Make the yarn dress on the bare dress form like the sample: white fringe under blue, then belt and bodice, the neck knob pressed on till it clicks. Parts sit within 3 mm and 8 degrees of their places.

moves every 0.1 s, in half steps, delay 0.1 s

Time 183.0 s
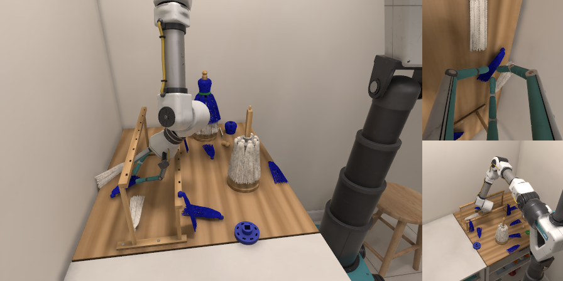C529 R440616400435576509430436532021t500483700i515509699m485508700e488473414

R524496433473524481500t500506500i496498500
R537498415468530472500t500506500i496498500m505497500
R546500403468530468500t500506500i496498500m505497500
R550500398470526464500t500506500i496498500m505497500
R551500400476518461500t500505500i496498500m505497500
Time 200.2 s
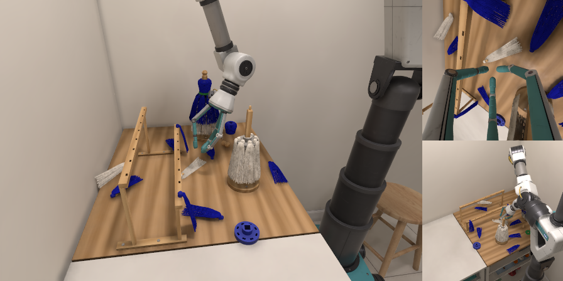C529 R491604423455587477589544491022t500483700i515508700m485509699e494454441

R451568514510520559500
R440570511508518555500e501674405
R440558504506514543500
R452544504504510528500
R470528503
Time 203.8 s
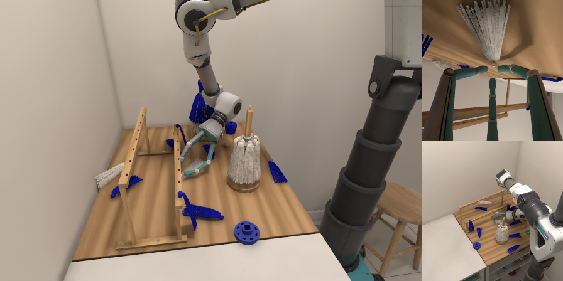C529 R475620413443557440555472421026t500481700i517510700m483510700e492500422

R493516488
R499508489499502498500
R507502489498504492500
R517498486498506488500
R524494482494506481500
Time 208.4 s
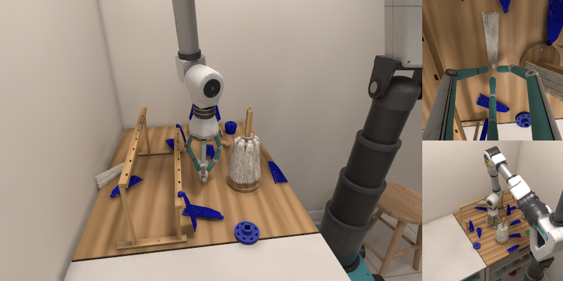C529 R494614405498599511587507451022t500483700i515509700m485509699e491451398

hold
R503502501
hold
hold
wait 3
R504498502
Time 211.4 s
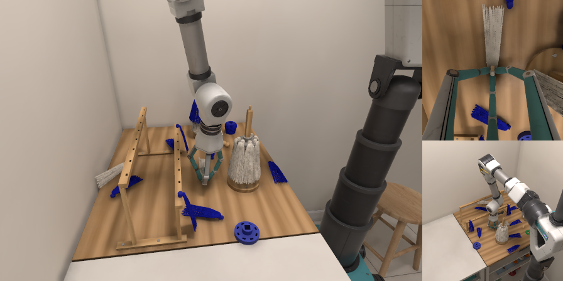C529 R495624407490598514587515454010t500488699i509506699m491505698e491463390

R506456494i496496498
hold
R503486501
Rm503499499
hold
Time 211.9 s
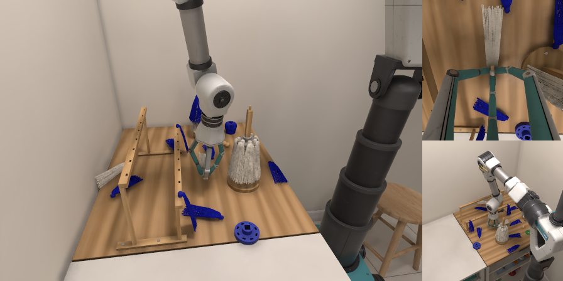C529 R495618406490598514587515454009t500488699i510506699m492505698e492456388

hold
R497490499495502503500
R495480498489504504500
R493470499482506508500
R493464499475506509500
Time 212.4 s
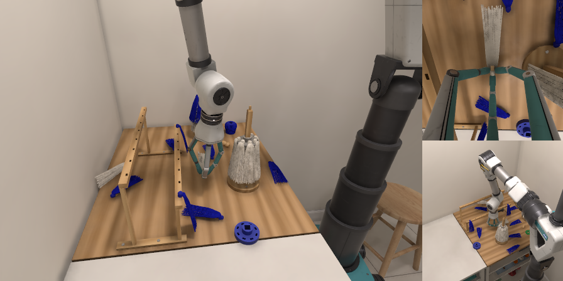C529 R495616405489599511587515452010t500488699i510506699m492505698e492455390

R493460499470508512500
R495456496464510514500
R496452493455514514500i495496498m503498499
R496448489447516516500
R498446488440518516500
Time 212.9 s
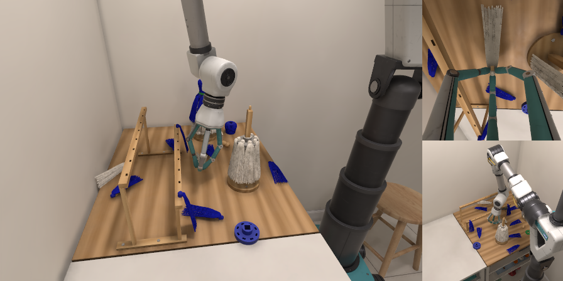C529 R492608403481598489582510444009t500488699i510506699m492505698e491449405

R500446484437520515500
R502448483434520514500
R503450480433518512500
R503454480432518511500
R503458480432516509500
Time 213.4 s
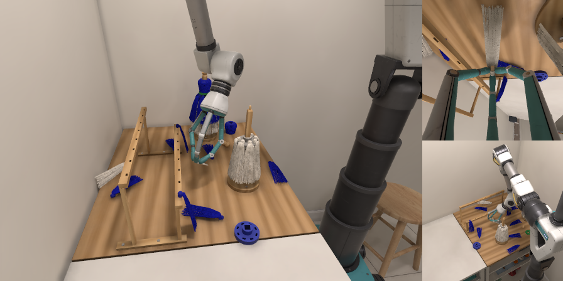C529 R490597397468583454574491433009t500488699i510506699m491505698e490451414

R503462480430516510500t500504499i494495497m504498499
R501468481430514510500
R497478483430512510500
R492490491432508511500
R488508502441506510500
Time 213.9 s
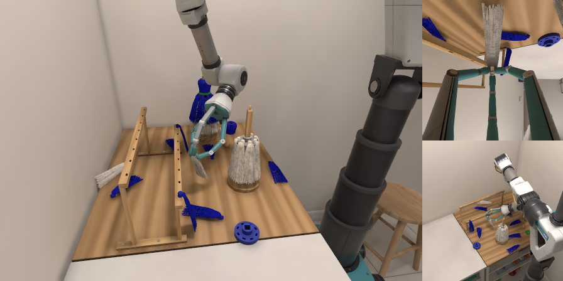C529 R489589392459552425568463437009t500487699i509505699m492504699e488470419

R488522519451502512500
R510536550468502509500
R537542578
R555536588
R556524583
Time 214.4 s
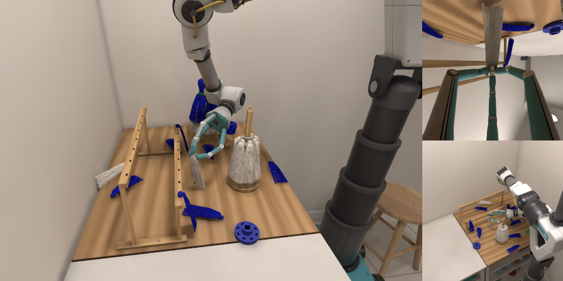C529 R491594401456528415570451448009t500488699i509505699m492505699e492499425

R550518573
R548524569506500499500i496493498m505496498
R546532568510500494500e520538539
R546540566514500492500t500502500i494494498m506496498e518524547
R543546563517500490500e516516548
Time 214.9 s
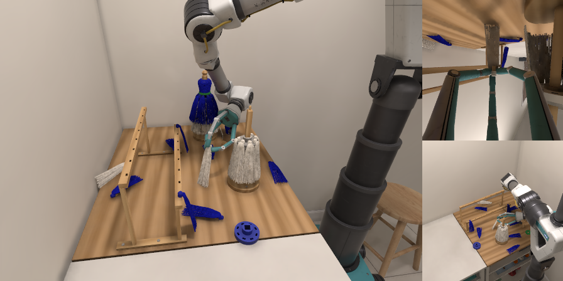C529 R501598416456531416569452446007t500491698i509508699m493503698e496508432

R541548560519500489500i494493498m502501499
R540548558523500487500t500502499i496495498m498503500
R539552552524500486500m497503501
R531554542525500488500i498495499m500499500
R527556535524500489500i499495499
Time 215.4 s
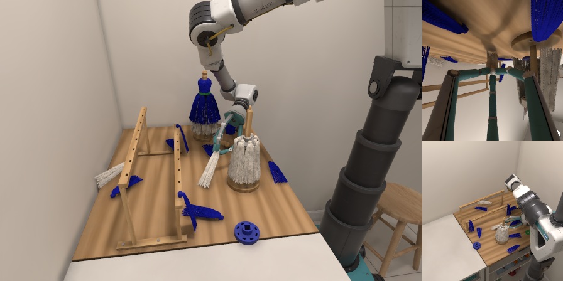C529 R507608426458544420566454440008t500489699i508507699m492505698e498510437

R519552526520500491500
R515546519516500491500
R510532510512500493500
hold
hold
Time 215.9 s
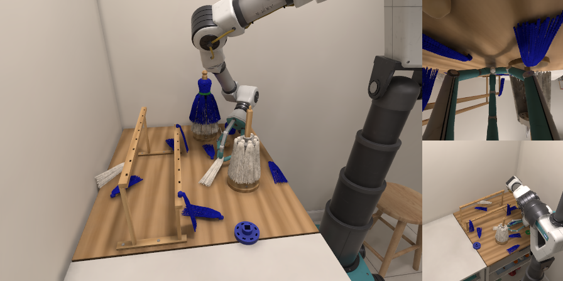C529 R510619431461555426563458435007t500489698i510506699m494503698e500513439

hold
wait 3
R501498497
R502496495
hold
hold
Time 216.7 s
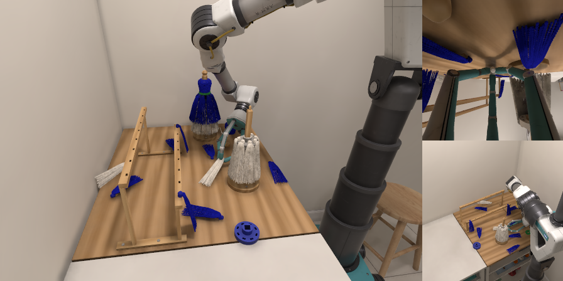C529 R511619431462556427563458435007t500489698i510506699m494503698e500512438

R501498497
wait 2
R502506499
R502514499
R503518498
R503516498i498498499
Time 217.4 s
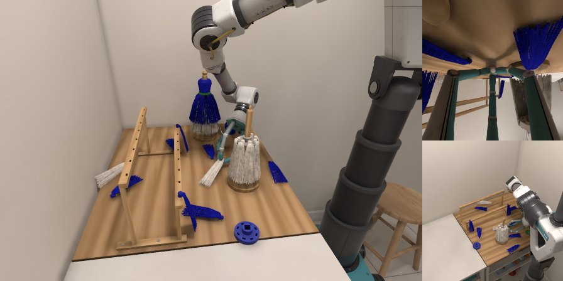C529 R510621431462556427563458435007t500489698i510506699m494503698e500513439

Rt500501500i499499500
Rt500499500i501500500m499500500
R502498499t500498500i501500500m499501500
R503494501t500500499i500500499m499500500
R505486504t500500499m499501500
R509474511t500497500i503502500m497502500
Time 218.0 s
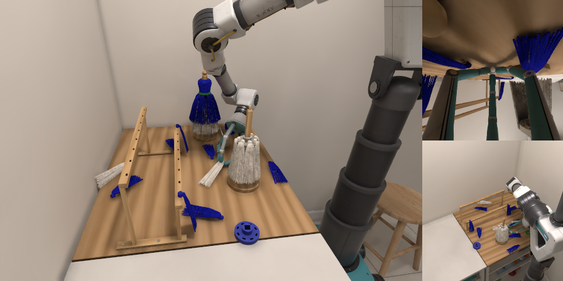C529 R511622431462556427563458435010t500487698i511507699m493504698e501514439

R513462518
R515454522m496502501
R512462516t500499501i502500500m496502501
Rt500499501m496503501
Rt500499501i501500500m497502501
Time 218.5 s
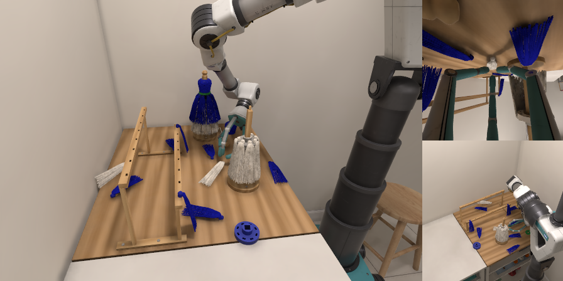C529 R512616435462556427563458435018t500484699i514508699m488507698e500511440

hold
hold
R502494499513488515500
R502490499528472530500
R502484499545454546500
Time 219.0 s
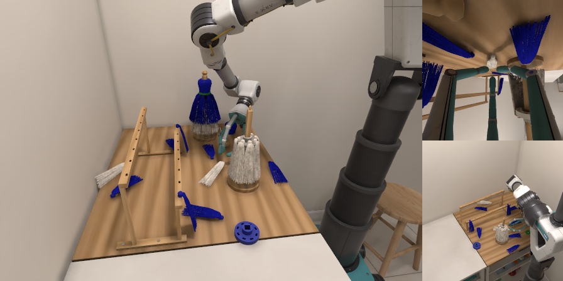C529 R513615435462557427566462435021t500483700i515508699m486508699e499511440

R501482497554442554500
R503484498560434558500
R502484496561428559500
R502486496562422557500
R502486496559420556500
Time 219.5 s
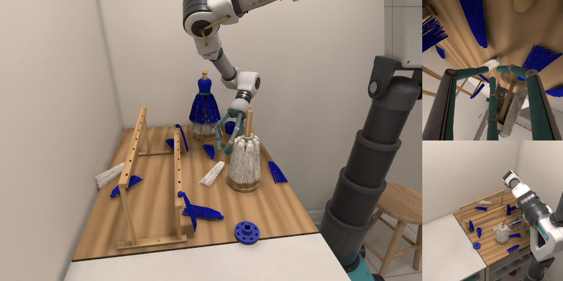C529 R513613436466569436593512464021t500483700i515508699m486508699e495503434

R501488497560416553500
R502488496557414553500
R502488496557410548500
R502488496555408545500
R502490495553406541500
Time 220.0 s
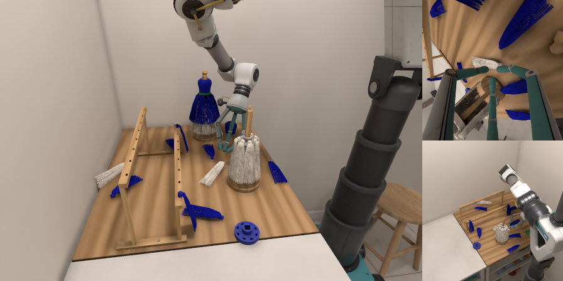C529 R513612436472581449583547530021t500483700i515508699m486508699e491492428

R502490495551404538500
R502492495550402536500
R502492495548400532500
R502494495546398529500
R502498495544396525500
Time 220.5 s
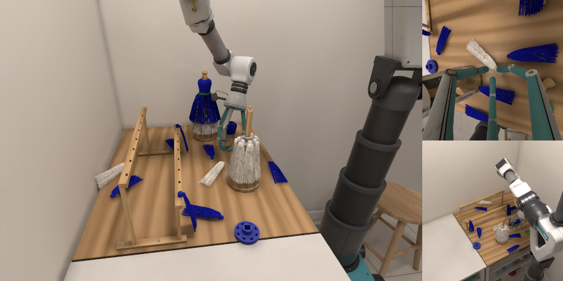C529 R513611437479590463530542585021t500483700i515508699m486508699e488480422

R499504494542396522500
R498512492539400519500
R497522490533412513500
R498530488526428509500
R500524491516452505500
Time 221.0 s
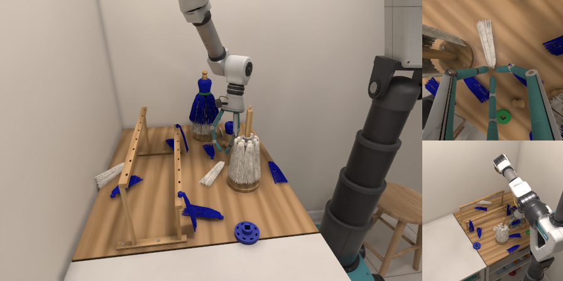C529 R513614436486596476464517592021t500483700i515508699m486508699e488471418

hold
R501504497
hold
hold
hold
R501514497501500502500
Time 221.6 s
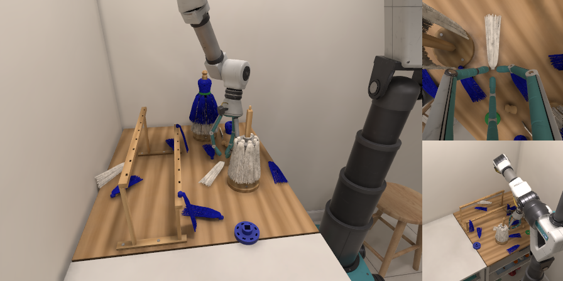C529 R513617436489597480450512586021t500483700i515508699m486508699e488470417

R500528496501498502500
R499538494
R498538492
R497530495
R500522496t500502500i498499500m502499500
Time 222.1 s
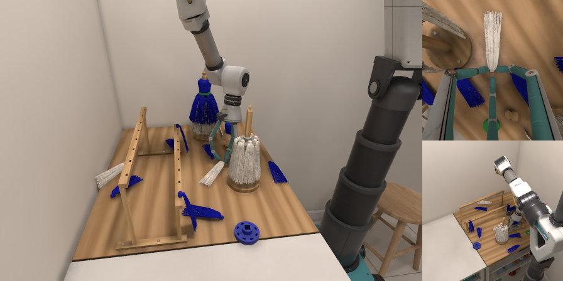C529 R512623435488597480449512585021t500483700i515508699m486508699e488475419

R500514496t500504499i496498499m504498499
Rt500508497i491495497m509495497
R502504496t500501500i499500500m501500500
Rt500503499i497498499m503498499
Rt500507498i492494497m507496497
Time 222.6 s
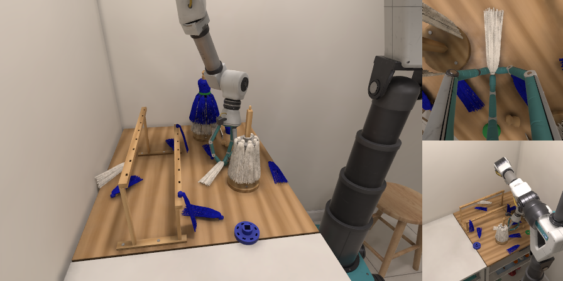C529 R512625434488597480449511585011t500487699i511507698m491505698e488477419

Rt500509497i489493496m510494497
Rt500504499i494496498m505497499
hold
R503492501t500504499
R504482502t500505499i493495498m505497498
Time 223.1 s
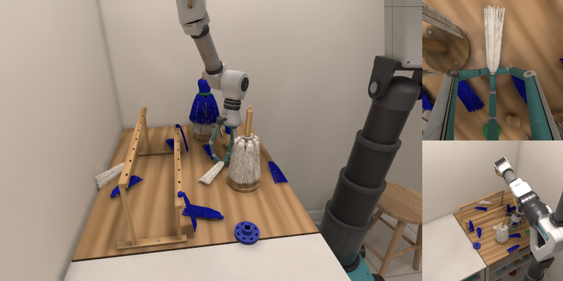C529 R512626434488597480449511585008t500489698i509506698m493504698e488477419

R506464506t500505498i493495497
R509450508m506497497
R508456507t500506498
Ri493494497
R504488502m507497497
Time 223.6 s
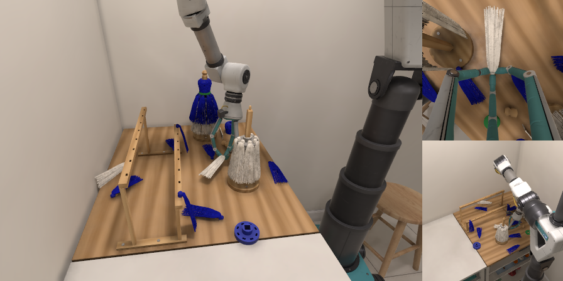C529 R513619435488597480449511585008t500489698i509506698m493504697e488472418

Ri492494496
hold
Rt500507498i491494496m507496497
hold
hold
